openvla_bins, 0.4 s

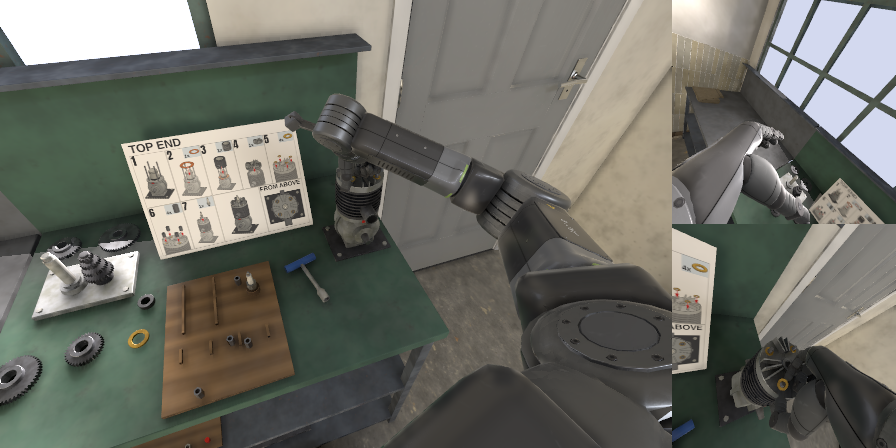R 39 -90 712, 0 70 71, 45 -64 63, 13, tips 18 27 106, 17 67 108, 6 44 74, -10 40 66, -21 39 59. L -454 53 6, 7 -33 94, 100 9 -4, 96, tips 15 12 123, 21 -106 124, 4 -106 125, -13 -107 122, -28 -104 102. Base. Head -34 45. Camera 1473, 0 -70 -71

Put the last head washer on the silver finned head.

127 116 116 128 128 128 36 128 128 128 128 128 128 128 128 128 128 128 128 128 128 128 128 128 128 128 128 128 255 128 128 128 128 128 128 128 128 128 128 128 128 128 128 128 128 128 128 128 128
